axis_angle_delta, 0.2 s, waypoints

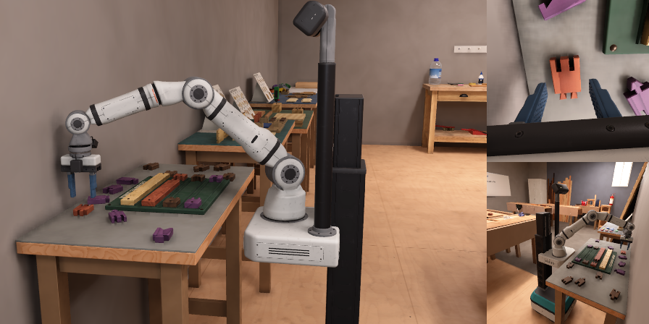R 660 275 62, 0 0 -100, -100 -8 0, 54. Base. Camera -129 1768 505, 18 -96 -21, -98 -18 0

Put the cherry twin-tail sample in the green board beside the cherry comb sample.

position: 0.2 0.4 -0.2; rotation: 0.75 -0.66 0.12 0.3
